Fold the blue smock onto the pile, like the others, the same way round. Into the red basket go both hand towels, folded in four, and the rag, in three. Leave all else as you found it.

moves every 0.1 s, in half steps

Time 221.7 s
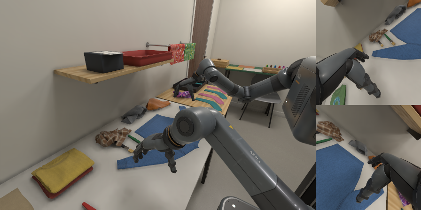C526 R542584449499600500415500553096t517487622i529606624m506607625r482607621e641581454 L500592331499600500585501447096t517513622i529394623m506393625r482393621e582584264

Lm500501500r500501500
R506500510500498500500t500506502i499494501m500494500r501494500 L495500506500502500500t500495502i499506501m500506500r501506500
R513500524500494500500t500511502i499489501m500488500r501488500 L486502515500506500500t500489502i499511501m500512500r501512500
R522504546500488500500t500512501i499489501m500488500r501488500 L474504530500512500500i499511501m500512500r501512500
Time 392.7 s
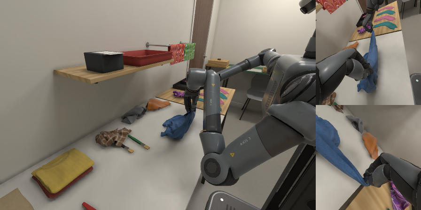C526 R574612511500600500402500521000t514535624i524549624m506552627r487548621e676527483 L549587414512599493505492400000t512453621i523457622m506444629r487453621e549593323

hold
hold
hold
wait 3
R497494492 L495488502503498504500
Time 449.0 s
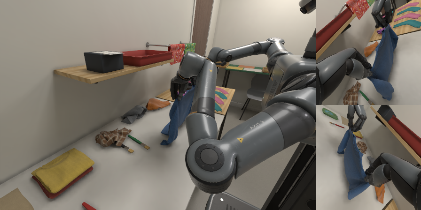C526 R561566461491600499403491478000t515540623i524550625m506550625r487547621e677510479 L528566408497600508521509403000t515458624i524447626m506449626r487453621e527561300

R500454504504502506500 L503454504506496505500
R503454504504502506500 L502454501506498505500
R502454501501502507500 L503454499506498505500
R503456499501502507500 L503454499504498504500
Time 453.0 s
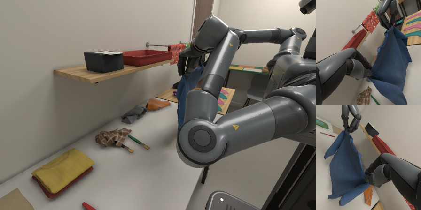C526 R566537458477597502404478483000t515540623i524550625m506550625r487547621e690499465 L533537406488597520526522406000t515458624i524447626m506449626r487453621e522553306

hold
hold
hold
hold
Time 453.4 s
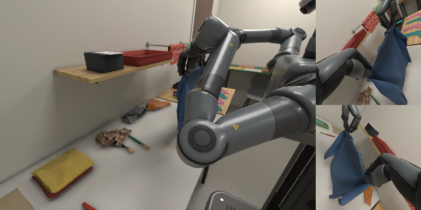C526 R566537458477597502404478483000t515540623i524550625m506550625r487547621e690499465 L533537406488597520526522406000t515458624i524447626m506449626r487453621e522553306

hold
hold
hold
hold
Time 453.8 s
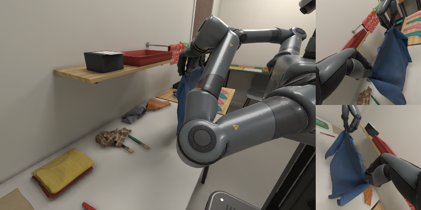C526 R566537458477597502404478483000t515540623i524550625m506550625r487547621e690499465 L533537406488597520526522406000t515458624i524447626m506449626r487453621e522553306

hold
hold
hold
hold
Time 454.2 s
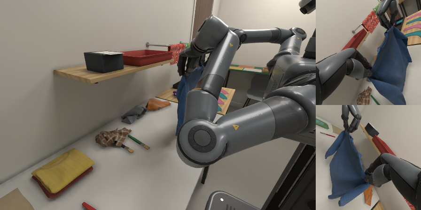C526 R566537458477597502404478483000t515540623i524550625m506550625r487547621e690499465 L533537406488597520526522406000t515458624i524447626m506449626r487453621e522553306

hold
hold
hold
hold
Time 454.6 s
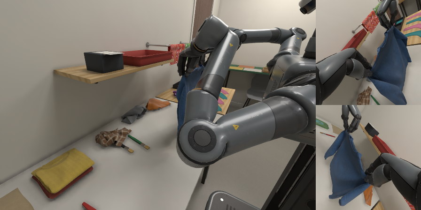C526 R566537458477597502404478483000t515540623i524550625m506550625r487547621e690499465 L533537406488597520526522406000t515458624i524447626m506449626r487453621e522553306

hold
hold
hold
R458500526503504504500 L459500524503496504500
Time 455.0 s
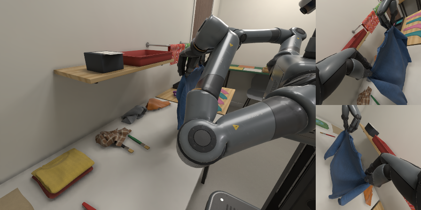C526 R566537458477597502404478483000t515540623i524550625m506550625r487547621e690499465 L533537406488597520526522406000t515458624i524447626m506449626r487453621e522553306

R415500554503508508500 L416500552506492505500
R378508580500514513500 L376508579513488506500
R364514591497516519500e387598580 L360516589517484506500
R387516571498514517500e406572550 L385516570514484507500
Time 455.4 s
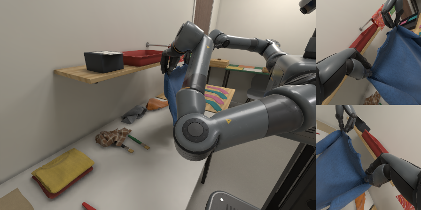C526 R543538473469595504405470491000t515540623i524550625m506550625r487547621e670516483 L510538420483595526533530410000t515458624i524447626m506449626r487453621e521553312

R428518542503512513500e443550525 L427520540510488507500
R475550514505508509500e487536509 L474552512508494506500
R507592495503502504500e513526500 L507594495503498504500
R522622486500496496500 L521622488496502498500
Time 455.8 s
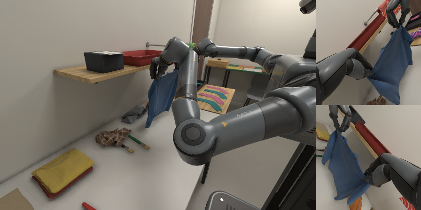C526 R535550478465593507406465496000t515540623i524550625m506550625r487547621e664524486 L501550425479593529536535414000t515458624i524447626m506449626r487453621e523560312

R529632483501492489500 L529634483489508495500
R553634464500488482500 L554636467484514492500
R583628445501484476500 L584628448478516489500
R602618434498482472500 L603618437477518489500
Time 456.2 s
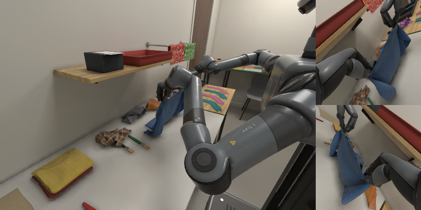C526 R546579471476597504403477488000t515540623i524550625m506550625r487547621e670527485 L513579419486597520530523408000t515458624i524447626m506449626r487453621e531569301

R607610432496482471500 L607612432476518486500
R606608434494482472500 L606608434478518482500
R598600437491484473500 L599600440479516479500
R575574452493490479500 L574574454484510483500
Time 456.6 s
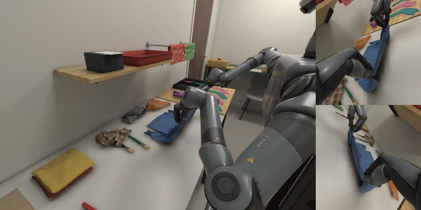C526 R569602457495600498403495476000t515540623i524550625m506550626r487547621e677525482 L536602404500600505520505402000t515458624i524447626m506448626r487453621e540574289

R549548468495494484500 L549548468487506489500
R536536477497494487500e510524498 L536536477490506493500
R533534478496494489500e521550493 L533534478490506493500
R535534479496494489500e530570488 L533532478493506492500
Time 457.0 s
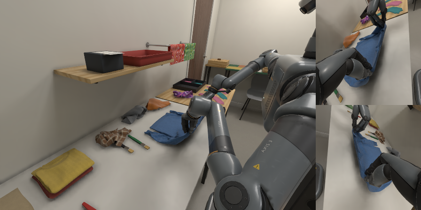C526 R578611451505600495404504471000t515540623i524550625m506550626r487547621e680530481 L545611398506600497515496401000t514458624i524447626m506448627r487453621e543575286

R528524485497496492500e524558487 L526524484494504495500
Re512526493 L512510493
R503502499
Rt508538478
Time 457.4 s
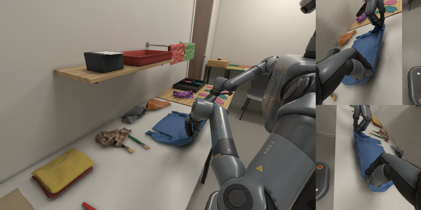C526 R582615449509599494405506470000t515540623i524550625m506550626r487547621e684537480 L549615396508599494514493401000t514457624i524447626m506448627r487453621e544575285

hold
hold
hold
hold
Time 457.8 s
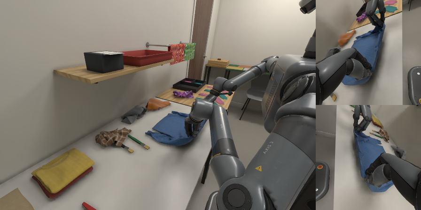C526 R582615449509599494405506470000t515540623i524550625m506550626r487547621e684537480 L549615396509599494514493401000t514457624i524447626m506448627r487453621e544575285

hold
R500500500
R502502492502498501500e515546487 L505504498
R504506488502496501500e530594470 L511508496502502501500
R502508483503494504500e536646440 L513510495
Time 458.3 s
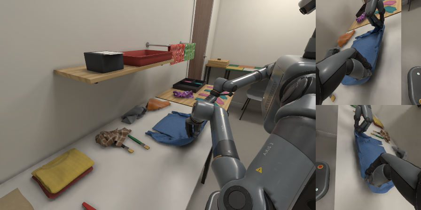C526 R582616447508600495406506468000t515540623i524550625m506550626r487547621e687547477 L550616395508600495513494401000t514458624i524447626m506448627r487453621e545576284

R503508484e533678402 L513510495501502503500
R514510494504502502500e525682363 L515512496501502503500
R517514497504502502500e503662336 L516514495503504504500
R518516491e476638323 L519516494
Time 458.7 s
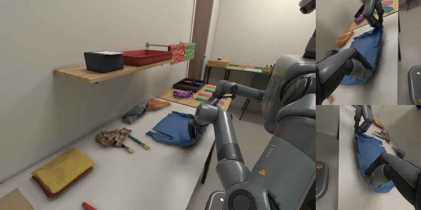C526 R585618445505600496405504468000t515540623i524550625m506550626r487547621e692584449 L553618395506600496511495401000t514458624i524447626m506448627r487453621e547577283

R518516486502498501500e463598335 L518518491503502504500
R518518486504496502500e464562360 L519520489503504504500
R516518486503494504500e473534388 L517520488503504504500
R515520487503494504500e483516413 L518520491503504504500
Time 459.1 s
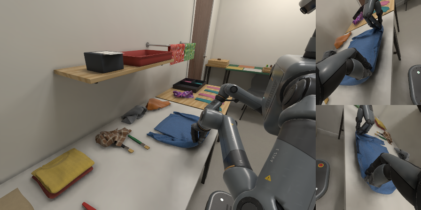C526 R589622442503600497406502465000t515540623i524550625m506550626r487547621e685599418 L557623392503600498509497400000t514458624i524447626m506448627r487453621e550578280

R516520490503494504500e494504435 L518520491503506504500
R516520490504496502500e503498453 L516520490503506504500
R513516491504496502500e511494470 L513516491503504504500
R508512493 L510512494503504504500
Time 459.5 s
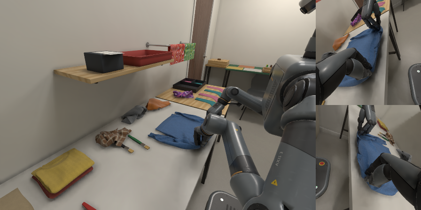C526 R592626440501600500407501462000t515540623i524550625m506550626r487547621e685599407 L560626391501600500505500400000t514458624i524447626m506448627r487453621e554578277

R504506497501498503500
hold
hold
R500500500
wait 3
Rt508535480i498477488m500487492r500502501
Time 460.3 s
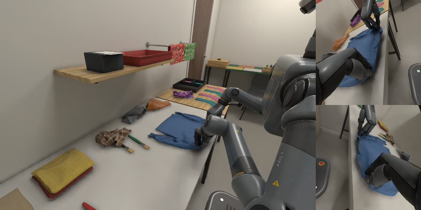C526 R592627440500600500408500462000t515540623i524550625m506550626r487547621e686598406 L561627391500600500505500400000t514458624i524447626m506448627r487453621e554578277

Rt505517492i500495497m500501497r499513502
Rt502488501i502518501m500517500r498524502
Rt502472501i503530501m500530501r497533501
Rt502467501i503531499m500527499r498522499
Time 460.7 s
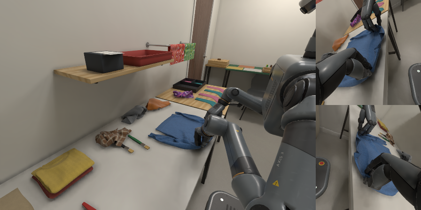C526 R592627440500600500408500462030t517525624i526571626m506572626r485575623e686598406 L561627391500600500505500400000t514458624i524447626m506448627r487453621e554578277

Rt501478500i502518498m500516498r499511498
Rt500493500i501505499m500505499r500503498
Ri500499500
hold
Rm500499500
R502498501
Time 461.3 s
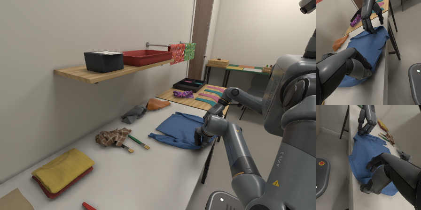C526 R592627440500600500408500462053t517512624i527581625m506582625r484581621e686598406 L561627391500600500505500400000t514458624i524447626m506448627r487453621e554578277

Re493504492
hold
R499498502e489504490
Re491502491 L500500500
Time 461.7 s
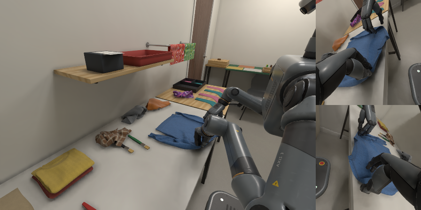C526 R592627440500600500408500462052t517512624i527581625m506581625r484581621e685599405 L561627391500600500505500400000t514458624i524447626m506448627r487453621e554578277

hold
R502500501
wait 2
Lt509460476
Lt507470484i499518492m500509494r499494501
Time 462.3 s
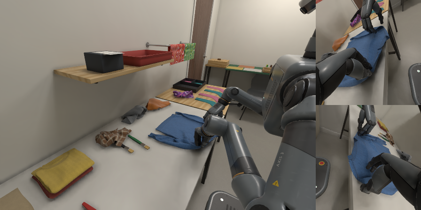C526 R592627441500600500408500462052t517512624i527581625m506581625r484581621e684599404 L561627391500600500505500400000t514458624i524447626m506448627r487453621e554578277

Lt503499497i500496499m500490498r498480502
Lt502525500i502477499m500472500r497467502
Lt502532501i502476500m500477499r498475500
Lt502531501i502477499m500484499r499489498
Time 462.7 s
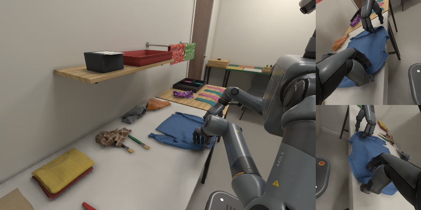C526 R592627441500600500408500462052t517512624i527581625m506581625r484581621e684599404 L561627391500600500505500400039t517480624i526426625m506424626r485423623e554578277

Lt500514499m500492498r499495498
Lt500503499i500496499
Lt500499500i500499500m500497500
hold
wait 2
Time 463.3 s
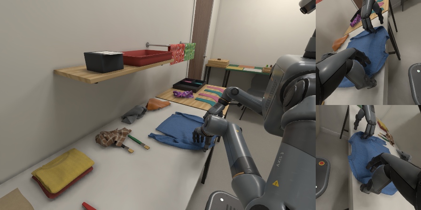C526 R592627441500600500408500462052t517512624i527581625m506581625r484581621e684599404 L561627391500600500505500400052t517488623i527419625m506419625r484419621e554578277

L499498497
hold
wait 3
L498498499
hold
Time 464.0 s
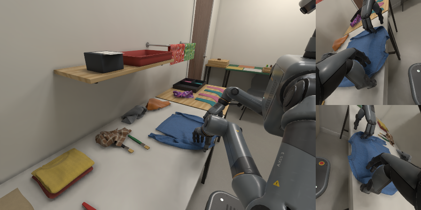C526 R592627441500600500408500462052t517512624i527581625m506581625r484581621e684599404 L560627390500600500505500400052t517487623i527419625m506419625r484419621e554578276

hold
hold
R496494503t500501500r500497500e486506493 L500492500t500504500i500496500m500496500r500495500e506506501
R495490506t500508500i500496500m500498500e474510489 L499486502e517516502
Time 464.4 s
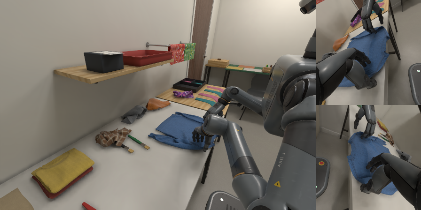C526 R592626441500600500408500462052t517513624i527581625m506581625r484580621e683599403 L560626390500600500505500400056t517489623i527417625m506417625r484417621e555578276

R492486507t500502500i500498500r500498500e474510494 L504478511502502501500e571562515
R492486507t500508499i500495499m500497499e476508499 L504478511e653610538
R487480513500502500500t500499500i500499500m500499500e479510521 L487474498498498499500e694612567
R474468530500506500500t500498500e482512558 L468460493e674588604
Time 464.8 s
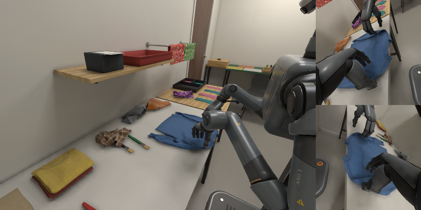C526 R589622443500600500407500463043t517518623i526577624m506578624r485579621e678601404 L559620391501600501505501400060t517491623i527415625m506415625r484415621e581596284

R459462542500512500500e483510585 L453452501e602558615
R451466549500522500500i500501500e470510574 L439462510e514532589
R448470550500528500500 L428472516e455516560
R446474551502530501500e453508546 L420478517e437508547
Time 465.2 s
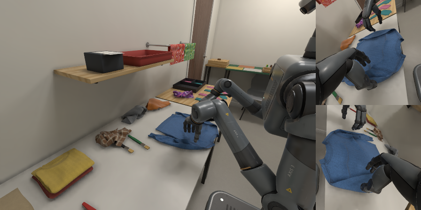C526 R579614454500600500402500478047t517515624i526578625m506579625r485579621e671604419 L545612393500600500505500400060t517491623i527415625m506415625r484415621e590605303

R444478550502528501500e453504546 L421484519e437502542
R445484553500528500500e456500549 L423488525e439498541
R445488553502530501500e455500542 L424490527e442494541
R441494551502530501500 L424494527
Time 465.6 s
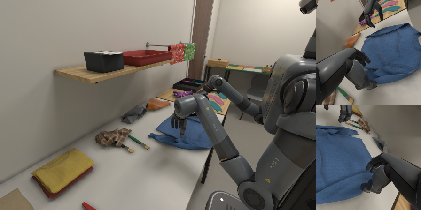C526 R567611466501600500400501500047t517515624i526578625m506579625r485579621e661604429 L528610398500600500505500400060t517491623i527415625m506415625r484415621e576604312

R439500548502528501500 L425498530500504500500
R439506546502528501500 L426506533502512501500
R441512547502528501500 L428512534502518501500
R441516547501526503500 L431520535502520501500
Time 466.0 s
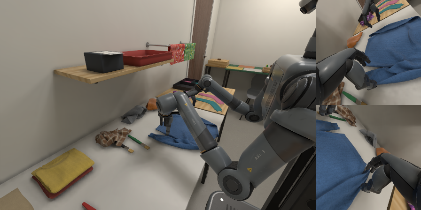C526 R554613476501600500402501521047t517515624i526578625m506579625r485579621e649604434 L512611405501600500495500400060t517491623i527415625m506415625r484415621e563600320

R440522544501526503500e463488529 L434526534501520503500
R439528541502526501500e466486532 L434532534499518502500
R448530537502522501500 L442530532500516500500
R460526527502518501500 L458526526502514501500
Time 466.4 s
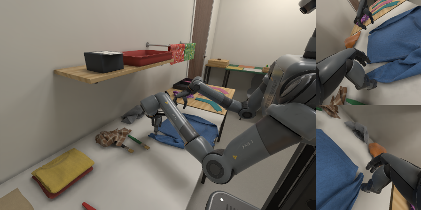C526 R542618485500600499407501538047t517515624i526578625m506579625r485579621e641601440 L499618413501600499482500402060t517491623i527415625m506415625r484415621e551594327

R474518516502512501500 L474518516502508501500
hold
L500500500
R501500498
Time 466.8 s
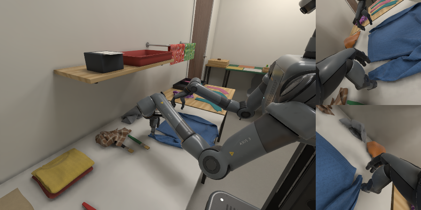C526 R539620486500600500409500541047t517515624i526578625m506579625r485579621e638601440 L497620414500600500479500402060t517491623i527415625m506415625r484415621e549592330

hold
R500508500 L500508500
R501524498 L499526502
R503538495 L499540502
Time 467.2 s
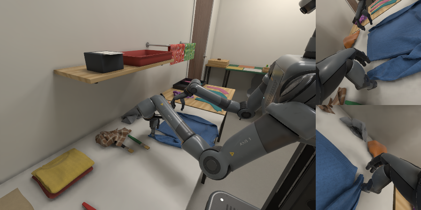C526 R539623486500600500409500541047t517515624i526578625m506579625r485579621e638601439 L497623414500600500479500402060t517491623i527415625m506415625r484415621e549592330

R503544495 L498542504
R503536495 L499534502
L500518500
R501504498
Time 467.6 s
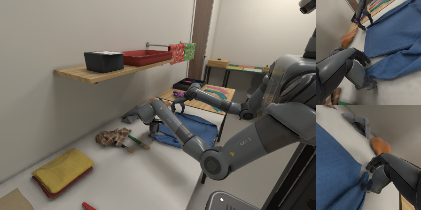C526 R539629485500600500409500541047t517515624i526578625m506579625r485579621e640602437 L497629415500600500479500402060t517491623i527415625m506415625r484415621e550593330

hold
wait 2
R500502500 L500502500
R500504500 L500504500
R502504501 L500506500
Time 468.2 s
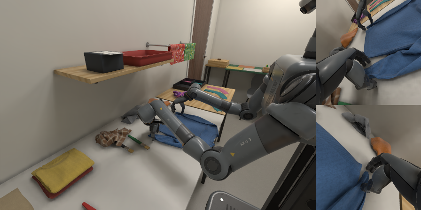C526 R540629485500600500409500541047t517515624i526578625m506579625r485579621e640602437 L497629415500600500479500402060t517491623i527415625m506415625r484415621e550593330

R502504501
R500504500 L500504500
R500504500 L500504500
hold
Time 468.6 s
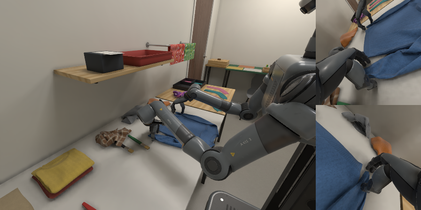C526 R540630485500600500409500541047t517515624i526578625m506579625r485579621e640602437 L497630415500600500479500402060t517491623i527415625m506415625r484415621e550593330

hold
hold
L500502500
R500504500 L500504500
L500506500
hold
hold
R500506500
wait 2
Rt500505500i500495500m500495500r500495500 Lt500494500i499505500m500505500r500505500
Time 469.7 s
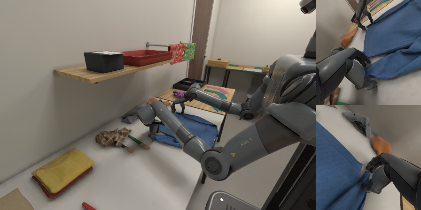C526 R540630485500600500409500541047t517515624i526578625m506579625r485579621e640602437 L497631415500600500479500402060t517491623i527415625m506415624r484415621e550593330

hold
Rm500495500r500495500 Lt500494500i499505500r500505500
Rt500504500i500495500m500495500r500495500 Lt500495500i500505500m500505500r500505500
Rt500504500m500495500r500495500 Li500505500m500505500r500505500
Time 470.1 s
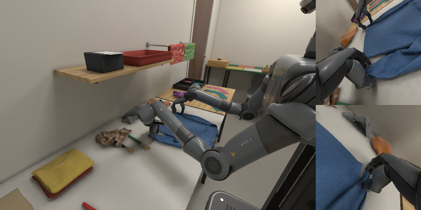C526 R540630485500600500409500541037t516518624i526572625m506572625r485572621e640602437 L497631415500600500479500402049t517487623i526421625m506421624r485421621e550593330

Rt501504500i500495500m500495500r500495500 Lt500496500i500505500r500505500
Rt501505500i500495500m500495500r500495500 Lt500496500i500505500m500504500r500506500
R499504502t501505500m500495500r500495500 Lt500495500i500505500m500504500r500506500
Rt501505500i500495500m500495500r500495500 Li500505500m500504500r501506500
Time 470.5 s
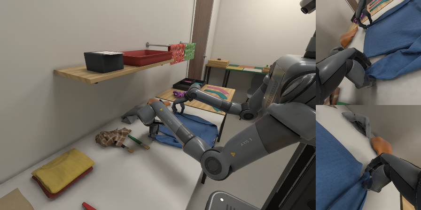C526 R540630485500600500409500541028t517522624i525567625m506566625r486566621e640602437 L497631415500600500479500402042t517484624i526426625m506426624r485428621e550593330

Rt500506500i500495500m500495500r500495500 Lt500495500i500505500m500504500r501506500
R500506500t500506500i500495500m500495500r500495500 Lt500495500i500505500m500504500r501506500
Rt500506500i500495500m500495500r500495500 Lt500495500i500505500m500504500r501506500
Rt500506500i500495500m500495500r500495500 Lt500494500i500505500m500504501r501506500
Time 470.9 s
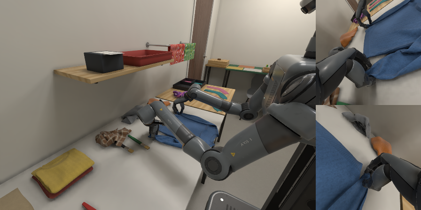C526 R540630485500600500409500541017t516526624i525561625m506559625r486560621e640602437 L497630415500600500479500402034t516482624i525431625m506431624r486436621e550593330

Rt501507500i500495500m500495500r500495500 Lt500494500i500505500m500504501r501506500
Rt501507500i500495500m500494500r500495500 Lt500494500i500505500m500505500r501506499
Rt501507500i499495500m500494500r500495500 Lt500493500i500505500m500506500r501506499
R497506501t500508500i499494500m500494500r500495500 Lt500493500i499505500m500506500r501506500
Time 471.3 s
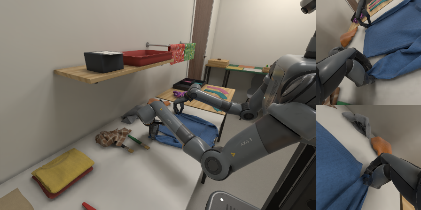C526 R540630485500600500409500541005t516532624i524555625m506553625r487554621e640602437 L497630414500600500479500402024t516478624i525437625m506437625r487443621e550593330

Rt500508499i499494499m500494499r500495500 Lt500492500i499505500m500505500
Rt500509499i499493499r500495500 Lt501491500i499506500m500506500r500505500
Rt501511497r500496500 Lt501491499i499506500m500506500r501506500
R499506502t504527490i499485494m500493496 L499506502t501490499i499506500m500506500r501506500
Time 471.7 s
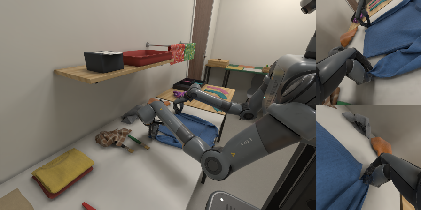C526 R540630485500600500409500541000t516535625i524552625m506550625r487548621e640602437 L497630414500600500479500402010t517471624i524444625m506444625r487450621e550593330

Rt506541479i498477488m500488493 Lt500490499i499506500m500506500
Rt508545475i498474486m500486492 Li499507499m500506499
Lt500492499m500506499
Rt508543476i498475487 Lt500494499i500504499m500503499
Lt502481494i499511496m500506497
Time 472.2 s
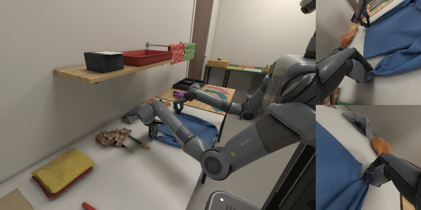C526 R540630485500600500409500541000t515537624i524551625m506550625r487548621e640602437 L497630415500600500479500402002t516467625i524449625m506449626r487453621e550593330

Lt504466485i498520491m500510494
Lt507455475i498527486m500514492
Li498526486
R500506500 L499504502t507456476
hold
L500506500
R501506503 Lm500515492
hold
